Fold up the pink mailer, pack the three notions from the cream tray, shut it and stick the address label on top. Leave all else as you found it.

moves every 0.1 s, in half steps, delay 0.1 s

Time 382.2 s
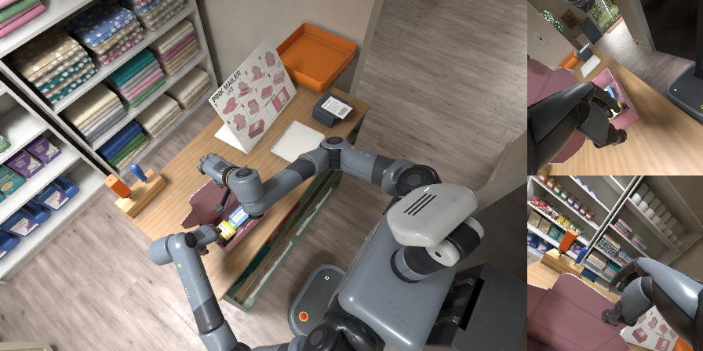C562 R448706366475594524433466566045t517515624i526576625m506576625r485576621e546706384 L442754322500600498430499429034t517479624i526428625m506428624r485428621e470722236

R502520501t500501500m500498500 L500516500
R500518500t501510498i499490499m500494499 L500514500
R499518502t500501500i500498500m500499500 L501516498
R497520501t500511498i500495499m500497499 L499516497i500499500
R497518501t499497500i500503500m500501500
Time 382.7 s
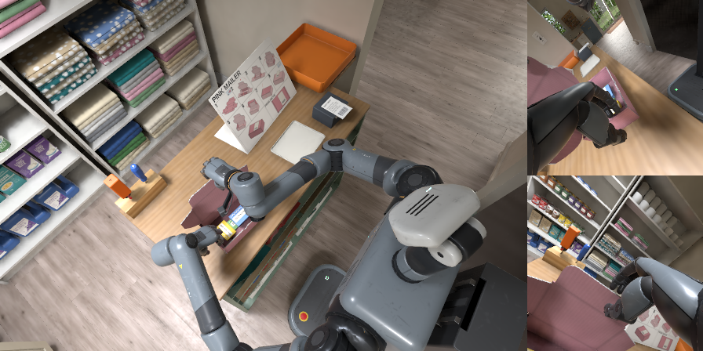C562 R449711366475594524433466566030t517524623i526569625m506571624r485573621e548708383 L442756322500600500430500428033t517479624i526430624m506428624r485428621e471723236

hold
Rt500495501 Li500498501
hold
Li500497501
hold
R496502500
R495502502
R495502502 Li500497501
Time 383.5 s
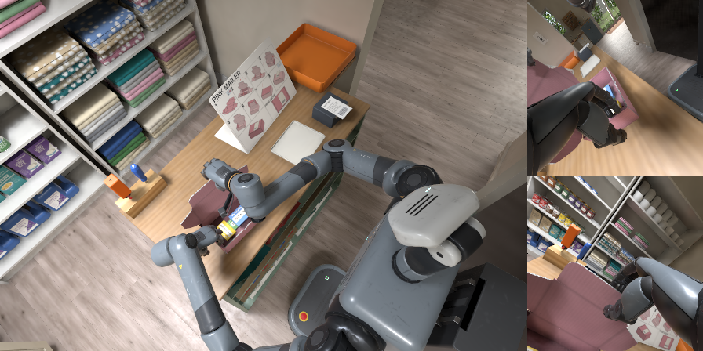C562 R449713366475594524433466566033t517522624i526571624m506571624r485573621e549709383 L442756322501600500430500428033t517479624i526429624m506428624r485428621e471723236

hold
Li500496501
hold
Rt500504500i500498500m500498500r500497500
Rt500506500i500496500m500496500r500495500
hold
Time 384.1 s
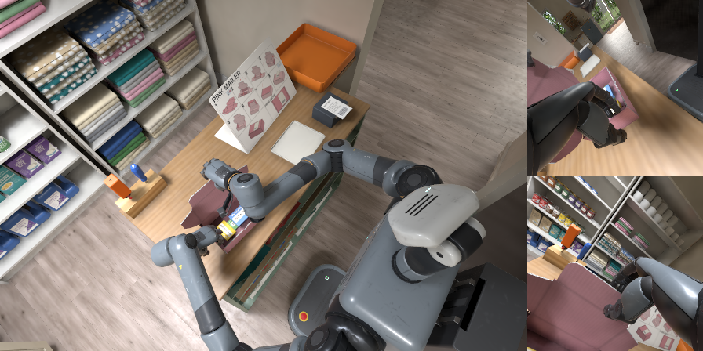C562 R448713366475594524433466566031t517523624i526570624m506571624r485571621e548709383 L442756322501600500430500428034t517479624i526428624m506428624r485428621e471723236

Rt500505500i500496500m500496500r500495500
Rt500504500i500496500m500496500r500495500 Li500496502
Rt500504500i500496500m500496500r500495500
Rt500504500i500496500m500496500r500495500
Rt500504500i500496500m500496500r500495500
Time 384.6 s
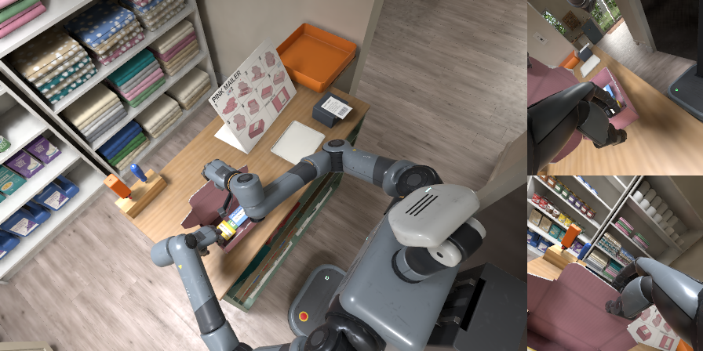C562 R448713366475594524433466566017t517530624i525564624m506564624r486564621e548709383 L442756322500600500430500428034t517479624i526428625m506428624r485428621e471723236

Rt500504500i500496500m500496500r500495500
Rt500505500i500496500m500496500r500495500
Rt500505500i500496500m500496500r500495500 Li500496500
Rt500505500i500496500m500496500r500495500
Rt500505500i500495500m500496500r500494500
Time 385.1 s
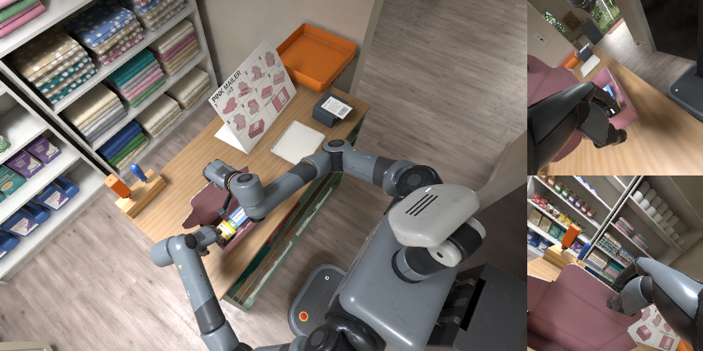C562 R448713366475594524433466566004t517537624i524558625m506558624r487556621e548709383 L442756322501600500430500428034t517479624i526428625m506428624r485428621e471723236

Rt500500499i500495500m500496500r500500499
Rt500500499i500495500m500495500r500500499
Rt500503499i500499500m500499500r500498499
Rt501516496i500495498m500499499r500498499
Rt503527490i499489495m500496497r500497499
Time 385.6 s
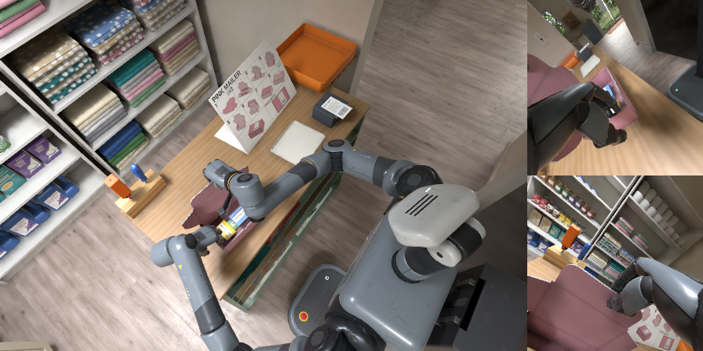C562 R448713366475594524433466566001t517537624i524554625m506554625r487555621e548709383 L442756322501600500430500428034t517479624i526428625m506428624r485428621e471723236

R497502501502500501500t504533485i499484492m500492496r500495498
R500504500509500509500t505530485m500491495
R501506498518500519500i499482491
R503508497521500522500i499482492m500491495e518506513
R503512497521500522500t505529486e518504513 Li500497501
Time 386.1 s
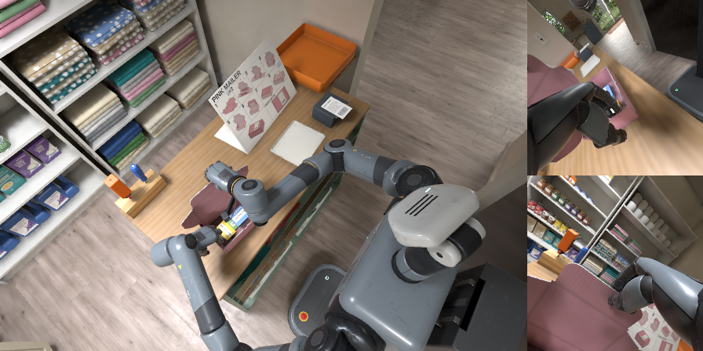C562 R449713366466588534437452561000t516541623i524555625m506555624r487556621e551710385 L442756322500600500430500428034t517479624i526428624m506428624r485428621e471723236

R502516496522500523500r501493497
R502520496522500523500
R501526498521500522500
R500532500521500522500 Li500497501
R497538501521500522500
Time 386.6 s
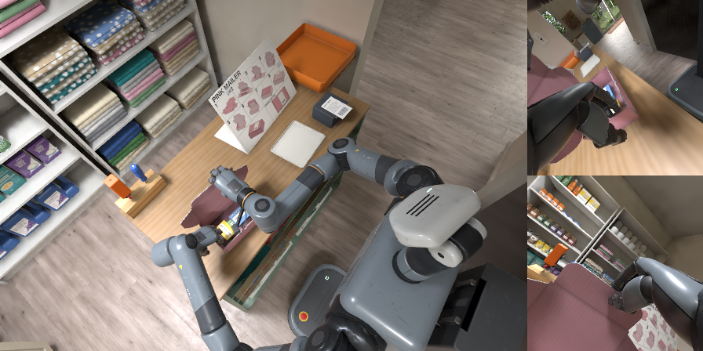C562 R449714365450571549449430550000t516542623i524555625m506556625r487557622e554712386 L442756322500600500430500428034t517479624i526428625m506428624r485428621e471723236

R497542503521500521500
R497544503521500521500t505527487i498480491m500489495e503506497
R494542504521500522500
R493540506521500522500
R492542507519500522500
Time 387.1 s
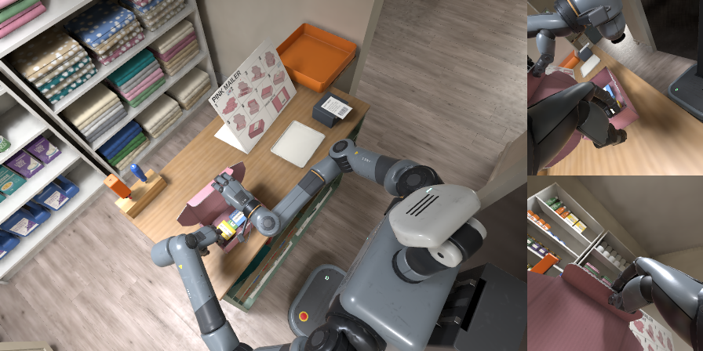C562 R449721365437547562466412533000t516541623i524555625m506555624r487555621e556714386 L442756322500600500430500428034t517479624i526428625m506428624r485428621e471723236

R490542508519500522500
R490540508521500522500
R490540508521500522500
R489538510520500520500
R490526507510500511500 Li500496501
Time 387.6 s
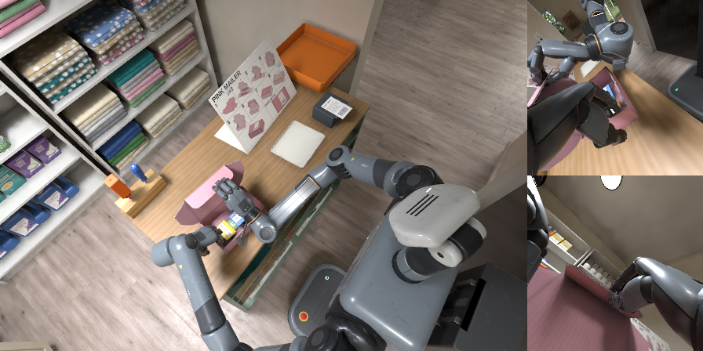C562 R448729367430517569488401512000t516540624i524554625m506554624r487554620e553718380 L442756322500600500430500428034t517479624i526428625m506428624r485428621e471723236

hold
R497508503t506530485i499482491m500492496r500497499
hold
R497506501t504523490i499487494m500494497r500498499
R505498494495500496500t501508497i500495498m500498499r500499500e501494507
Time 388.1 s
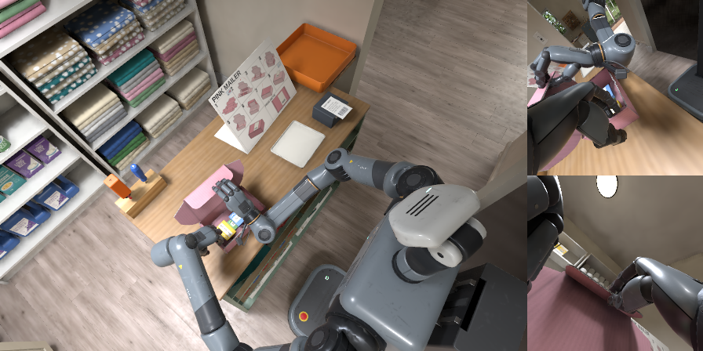C562 R447729367429515569490401510000t517540624i524554624m506554624r487554620e553718380 L442756322500600500430500428034t517479624i526428625m506428624r485428621e471723236

R516490485494500493500t500499500i500501500m500501500r500501500
R520484480493502490500t500499500i500501500m500501500
R521484479493502492500t500499500i500502500m500502500r500502500
R521482477491500491500t500498500i500502500m500503500r500503500
R523480478492500490500t500494499i501506500m500506500r500505500
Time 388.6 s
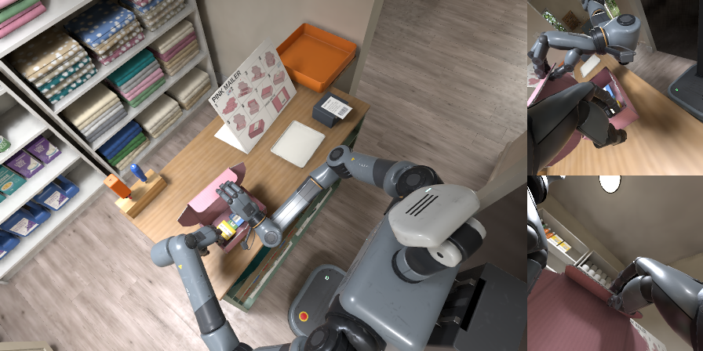C562 R453725361430524568483403517003t516537624i524557625m506557624r487556620e556717382 L442756322500600500430500428034t517479624i526428625m506428624r485428621e471723236

R523480478492500490500t500489500i501512500m500510500r499512500
R524478476491500491500t500485500i502518499m500514501r499511500 L497510497
R528474473489502491500i501512500r499510500e503500503 L485478489498496499500
R530472472490502489500i500505500m500506501r499508501 L473446481500490496500
R539472476486500487500r500504501 L466442483501482487500i500501499
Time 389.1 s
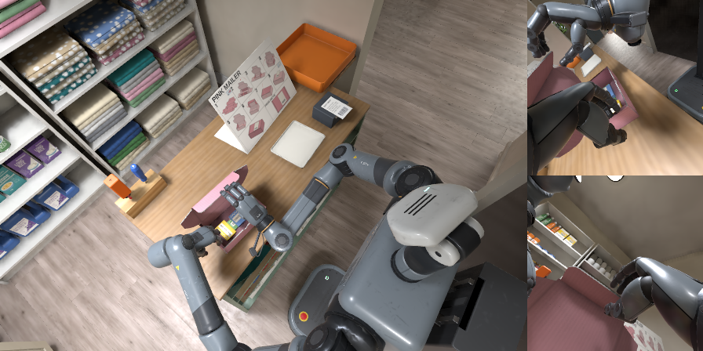C562 R461719354434537565474407526034t516522624i526573624m506572625r485570621e558718384 L439751320502600499433501426036t517479624i526425626m506428624r485428621e470721235

R547474488482500485500 L466464487503476479500i500503499
R540482509475502482500 L468478492504472477500
R524492529471504481500 L468486494504472477500i500502500
R518496537470502480500e530498516 L467488496504470477500
R518498537470502478500e531494518 L468488494504470477500
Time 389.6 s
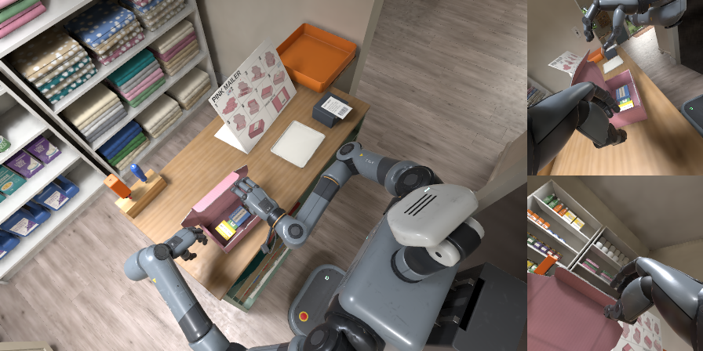C562 R469716356441558556461419544034t516521624i526572624m506572625r485572621e564719386 L432745318520598504452513413034t517479624i526428625m506428624r485428621e468720236

R521496536470502478500 L468488492504472477500
R521496536470502478500 L468488492504472477500
R520496538470502478500 L470488493504472477500
R518496539470502478500 L469490495504470477500
R518496539471502481500 L471490496504470477500
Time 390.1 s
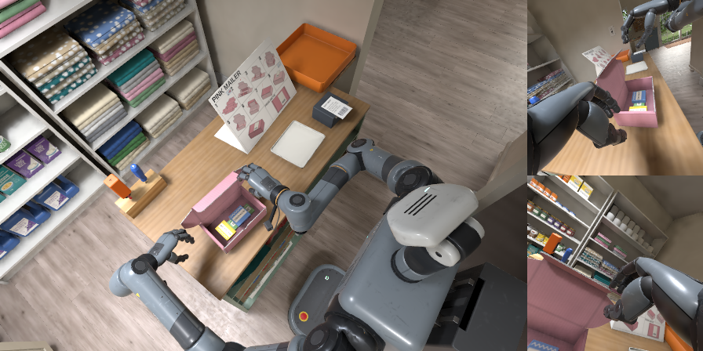C562 R476716366457584533447447566034t516521624i526572624m506572625r485572621e574719390 L423741317540590516485524404034t517479624i526428625m506428624r485428621e468719236

R519498539471502481500e524496511 L474492499501470478500
R518502543469500482500 L479492504499468482500
R514506546467498485500 L482494510498468484500
R515514550465496491500 L485494513497468483500
R511520553464494497500 L489494515497466483500
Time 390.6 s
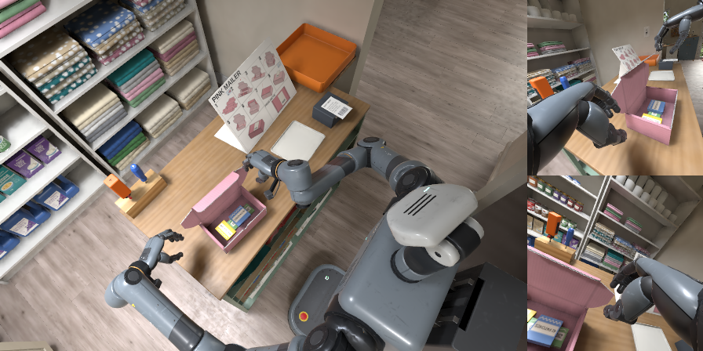C562 R480717375470595508440474576034t516521624i526572624m506572625r485572621e580719391 L418739318548583527514523404034t517479624i526428625m506428624r485428621e469720235

R508528556465492504500 L491496516496466485500
R504532554467490509500 L491496516496468485500
R500536553469490515500 L490496517496468485500
R497538551471490520500 L490496517496466485500
R494542552472490523500 L489496515498466486500
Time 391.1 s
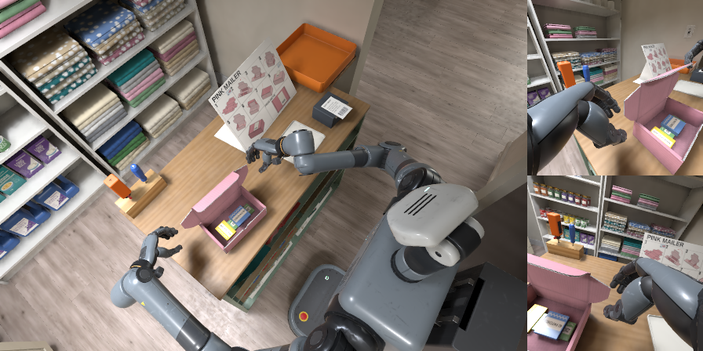C562 R481726390462588473434494575034t516521624i526572624m506572625r485572621e599724388 L415737324550577539549512414034t517479624i526428625m506428624r485428621e472723233

R495542550472490523500 L489496515498466486500
R496540549473490521500 L491496516496466485500
R496536544474492519500 L491494516496470485500
R498524528483496512500 L494498508498482490500
hold
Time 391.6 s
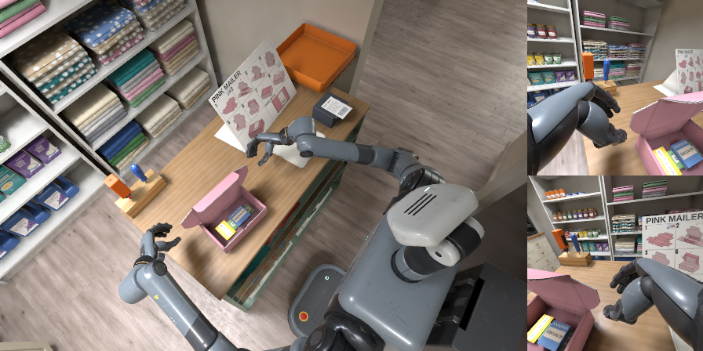C562 R480735401451573452428498570034t516521624i526572624m506572625r485572621e606726385 L412736328548573549571502429034t517479624i526428625m506428624r485428621e474725232

R500500500
L501498498
hold
hold
R502500501
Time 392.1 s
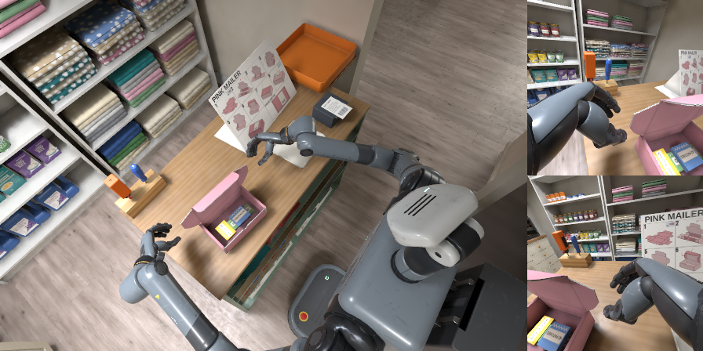C562 R480735401450572451428498570034t516521624i526572624m506572625r485572621e606726384 L412736328547573550571502430034t517479624i526428625m506428624r485428621e474726232

R503500499 L500500500
hold
hold
hold
R486500478500504500500 L517502516500496500500
R471500458502508501500 L534504531500492500500
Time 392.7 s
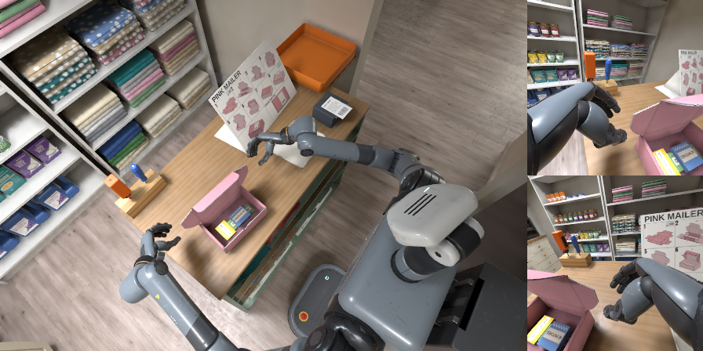C562 R480735401450572451428498570034t516521624i526572624m506572625r485572621e606726384 L412736328547573550571502430034t517479624i526428625m506428624r485428621e474725232

R467498457 L537504534
R470498465 L530500531502498501500
R470500469 L526500529
R472502474 L523502528
R483500484 L514500517
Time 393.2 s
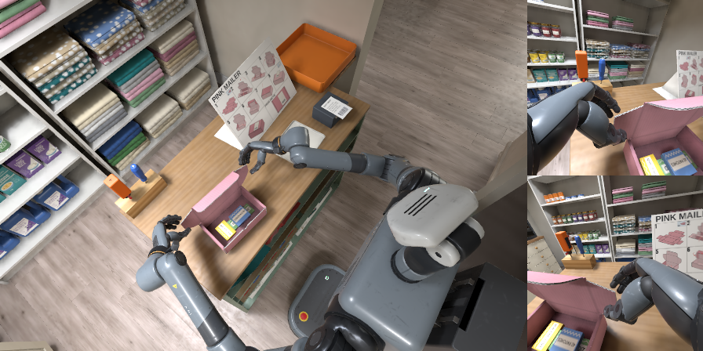C562 R472735391449572454431497572034t516521624i526572624m506572625r485572621e599731381 L420737336545573552574502433034t517479624i526428625m506428624r485428621e478729234

hold
hold
hold
Rt500504500i500498500m500497500r500496500 Lt500496500i500503500m500502501r500503500
Rt500507500i500496500m500494500r501494500 Lt500493500i499506500m500504501r500505500
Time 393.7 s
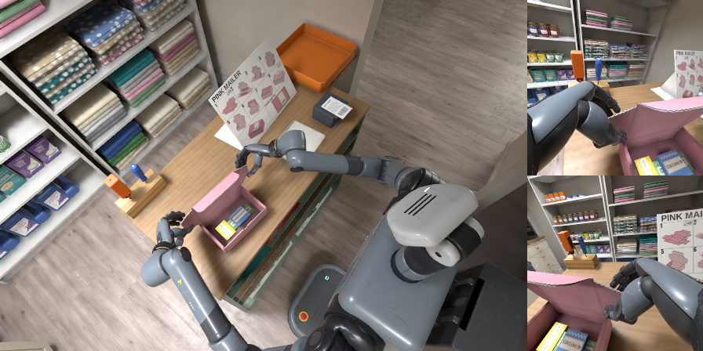C562 R470735389449572454431497572034t516521624i526572624m506572625r485572621e597731380 L422736338545573552574502433034t517479624i526428625m506428624r485428621e478730235

Lm500505500r500505500
Rt500505500i500496500m500494500r501494500 Lt500494500i499506500m500506500r500505500
Rt500504500i500496500m500494500r501494500 Lt500494500i499506500m500506500r500505500
Rt500505500i500496500m500494500r501494500 Lt500494500i499506500m500505500r500505500
Rt500505500i500496500m500494500r501494499 Lt500494500i499506500m500506500r500505500
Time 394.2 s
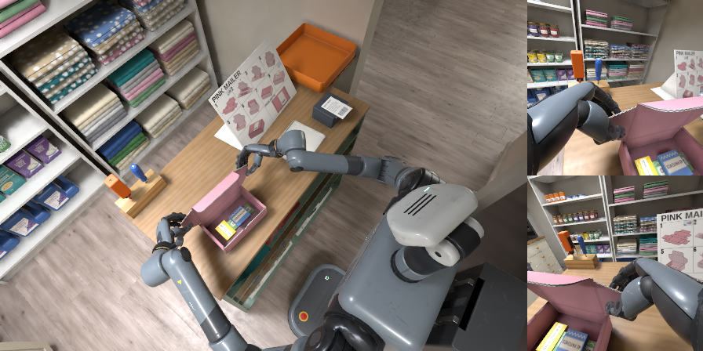C562 R470735389449572454431497572019t516529624i525566624m506563625r486563621e597731380 L422737338545573552574502433016t517469624i525437625m506436625r486435621e478730235

Rt500505500i500496500m500494500r501494499 Lt500494500i499506500m500506500r500505500
Rt500505500i500496500m500494500r501494500 Lt500494500i499507500m500506500r500505500
Rt500505500i500496500m500494499 Lt500494499i499507499m500506499r500505500
Rt500505500i500496500m500500499r500495500 Lt500494499i499506499m500506499r500506500
Rt500506499i500495500 Lt500498499i500503499m500501500r501506500
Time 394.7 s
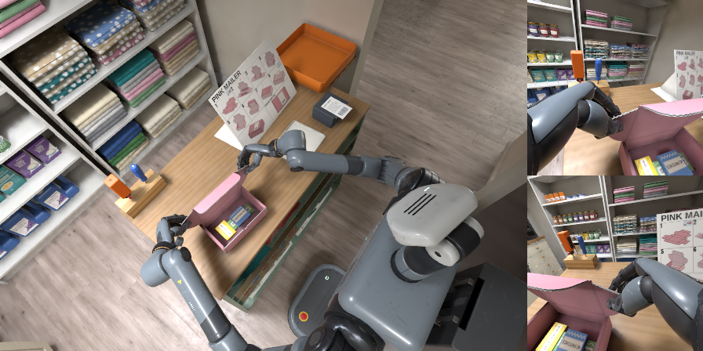C562 R470735389449572454431497572006t516536624i525561625m506556625r487555621e597731380 L422737338545573552574502433001t517462624i524445625m506444625r486442621e478730235

Rt500501500i500495500 Lt501491497i500506498m500501499r501508500
R500500500i500495500r500499500 Lt502484494i499509496m500503498
Ri500495500 Lt503480492i499512495m500504497r500504498
Rt501505499i500499500r500498499 Lm500504498r500505498
Rt501512496i500496498m500498499r500497499
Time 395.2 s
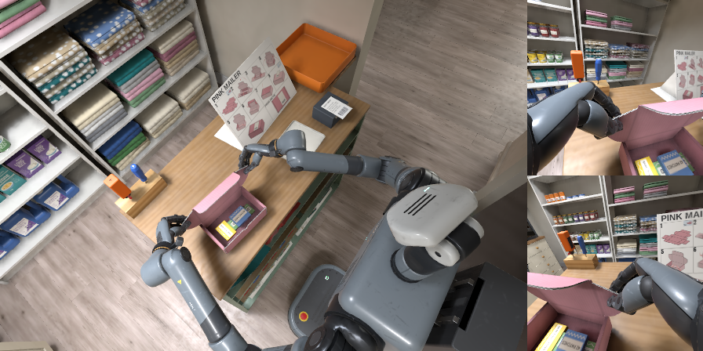C562 R470735390448572454431497572002t516537624i524555625m506557624r487553622e597731380 L422737338545573552574502433000t517461624i524446625m506446624r487448622e478730235

Rt502518493i499493496m500496498 L500500500t502481493m500503499r500504498
R501500498498502499500t502519492i499490495m500495498r500497499 L503500499500496500500
R505500494496514498500r500496498 L509500495499484497500r500504498
R511500485495528498500t502517494r500495498 L515502491496472494500
R514500480493536497500m500497499e498530462 L520502489497466492500
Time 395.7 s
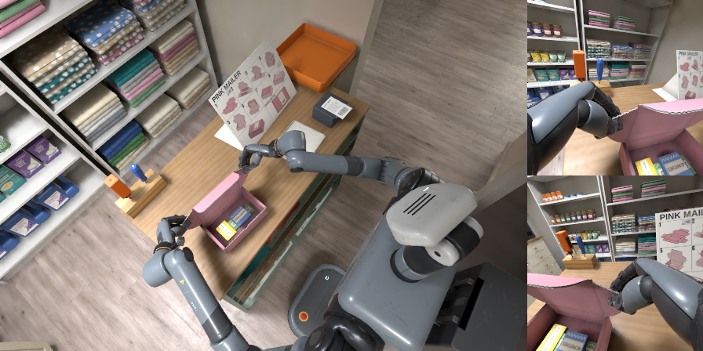C562 R471735389446572456436499577000t517541623i524555624m506555623r487553621e597734377 L423737338542573555579501439000t517461624i524446625m506446624r487448621e481732233

R510500478492536499500r500496498 L522502490499466493500
R505500478492536499500 L520502494500466491500
R503500479490536498500 L521502496500464489500
R502500477489534500500 L524504500500464489500
R500500476491534500500 L525504503500466491500
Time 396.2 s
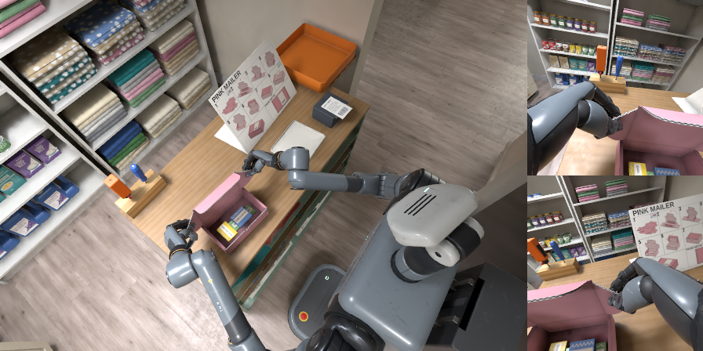C562 R473735385435571471465507594000t516540624i524555624m506555624r487553621e593741366 L427737335527571565594494468000t516461624i524446625m506446624r487448621e491739232

R496500474491536500500 L524504504500466489500
R494500475490536502500t503517493r500498499e466514463 L524504506502464490500e535518520
R492500474490534502500 L524506511502466490500
R491500476490534502500 L524506511502466490500
R489500475490534502500e462504476 L523506513504466491500m500501499r500501499
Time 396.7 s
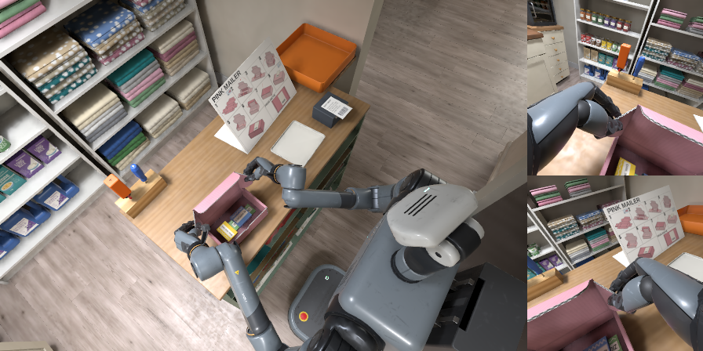C562 R473735380429569487494513599000t517541623i524556624m506555623r487552620e587744358 L431736335511570571599487496000t517461624i524446625m506447623r487450621e499743236

R487500476489534504500e462500483 L521506516504466491500
R484500477491534505500 L520506518505466489500e518506528
R482500477491532505500 L521506521507466490500e504502520
R482502477492532507500 L521508521508468493500r500501500e506502520
R485504476495530511500 L520510520511472496500e510504516
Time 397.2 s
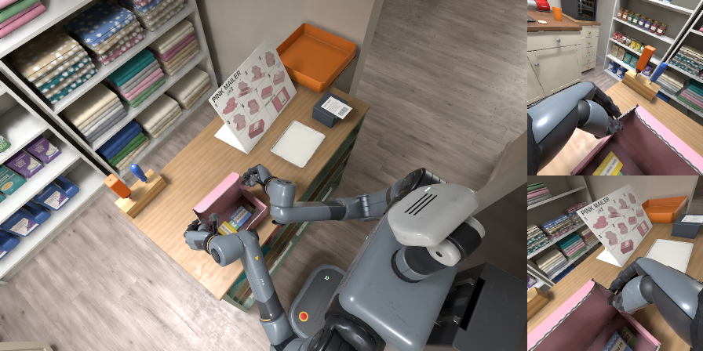C562 R471735376426566508529522593000t517540623i524557625m506557624r487552620e575745349 L436736337490567574592479532000t517461624i524444625m506445623r487449620e505746244

R496512474505516518500 L525518507517484506500e530508478
R509522469515502524500 L529528493523498517500e551510440
R522530466521494527500t501517493m500493497r500499500 L533536484524506524500e564508421
R522536466523492526500 L532540482523510526500e567502420
R519540473525486522500 L527544484522514525500e560494426
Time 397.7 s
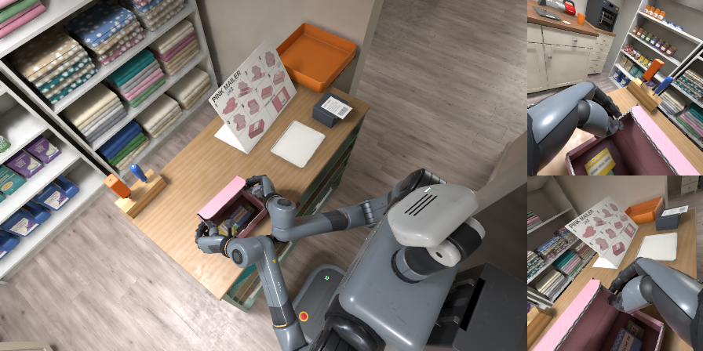C562 R474739371417550525537516592001t517541623i524558625m506558624r487553621e586747348 L441740334473550582591486539000t517461624i524444625m506444624r487448621e518747230

R519544478527482519500 L520546485517518525500e554488434
R517546481526480516500 L517550486514518526500e553488451
R514546484525482513500 L514550489513518525500e555494474
R505536489515486507500 L510540498505514513500e536498492
hold
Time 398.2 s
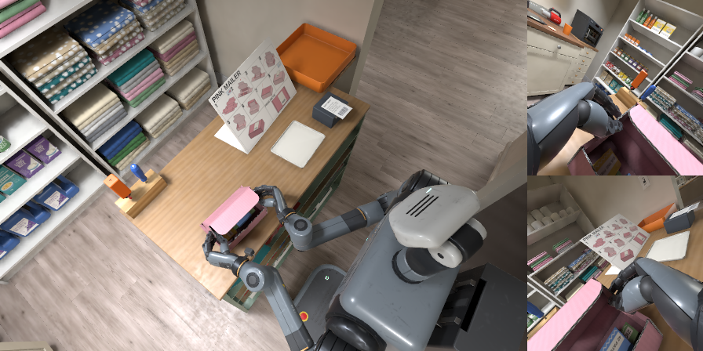C562 R480747367408529526526496596001t516540623i524558624m506557624r487552621e600745355 L445748328472530591596504528001t516462624i524444625m506444624r487450621e532745220

Rt502517494r500498499 L499516506498506499500
hold
hold
R492508499t502513495i499491497m500495497 L499512508t504480492m500503499r500501500
Rt501505498i500497499m500498499r500499500
Rt500499500i500501500m500501500r500501500
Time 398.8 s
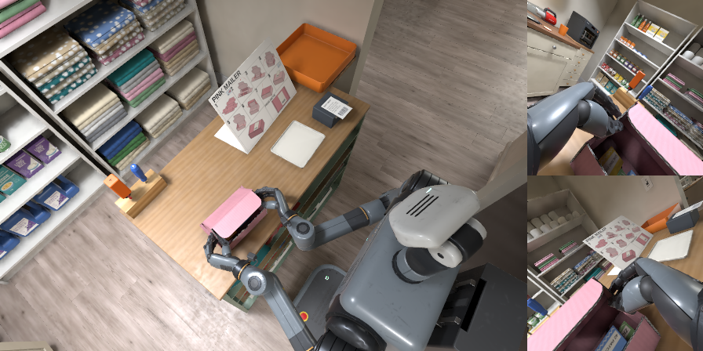C562 R480748367407528525525496597002t516540624i524558624m506557624r487551620e600745355 L445749328472528592596505527001t517462624i524443625m506444624r487451620e533745221

Rt500499500i500501500m500502500r500502500
Rt500498500i500502500m500503500r500503500
Rt500498500i500501500m500503500r500503500
Rt500493500i500505500m500506501r499508500
Rt500487500i501511500m500511501r499514501
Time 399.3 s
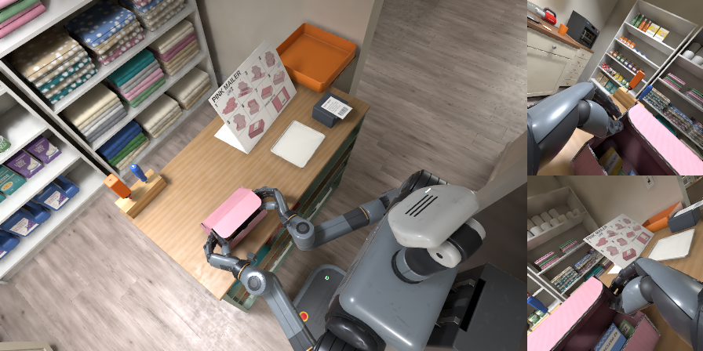C562 R480748366407529524524496597010t516536624i525562625m506561624r487555620e601745356 L445749328473529592596505527001t517462624i524443625m506444624r487451620e533745221

Rt500483500i502517499m500514500r498518501
Rt501481500i502522499m500514500r498520501
Rt501485500i502519499m500513500r499513500 Li499515494r500501499
Ri501506500m500508500r499510500
Ri500497501
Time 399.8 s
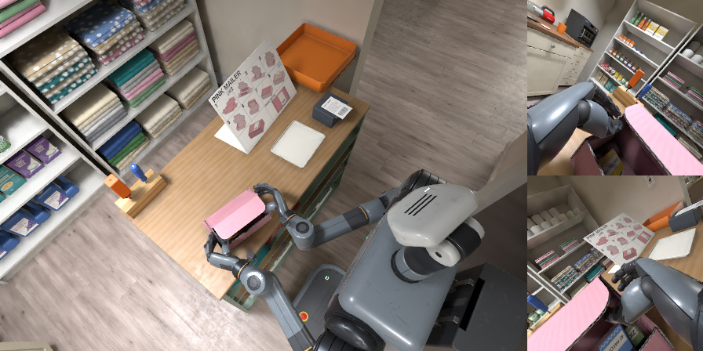C562 R479749366407529523523496597053t517514624i527587624m506580625r485578621e601745356 L445749329474529592596505526000t517460623i524444625m506445624r487451620e532745220

hold
R500500500
R502490501
R509482500
R527486488
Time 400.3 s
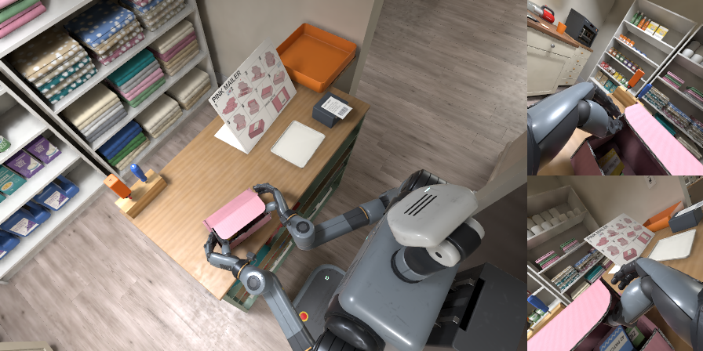C562 R480747366407529523523496597054t517511624i527582625m506582625r484582621e601745356 L445749329474529592596505526000t517460623i524444625m506445624r487451620e532745220

R547494477
R557496482502498495500
R554494498505494489500
R533494528509490480500
R513494554512486473500e527472552
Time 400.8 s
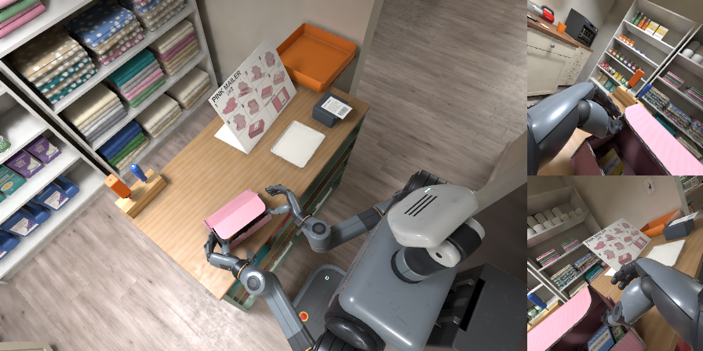C562 R492745363408534521520492598054t517511624i527582625m506582625r484582621e612743355 L445749329474529592596505526000t517460623i524444625m506445624r487451620e532745220

R502492564513484471500e517468560 Lt502482493
R498488563513484471500e509466557
R490482552511484470500
R476474539509482469500
R462464527508480468500
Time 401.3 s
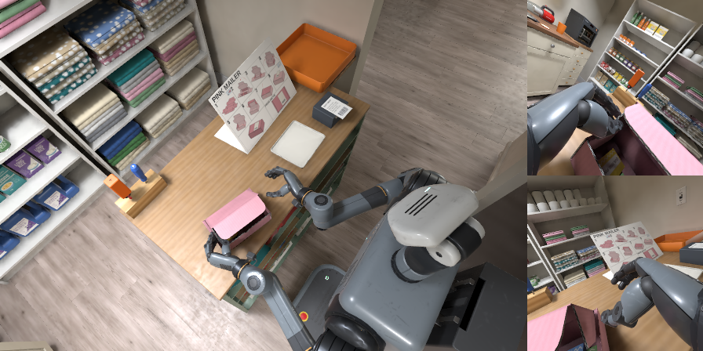C562 R492742378418557513501479598054t517511624i527582625m506582625r484582621e616735369 L445749329474529592596505526000t517460623i524444625m506445624r487451620e532745220

R451456515505478469500
R447454507504478471500e428480549
R443452505502478470500e419474549
R443454505503478469500e414470545
R444454503503478469500e412466539
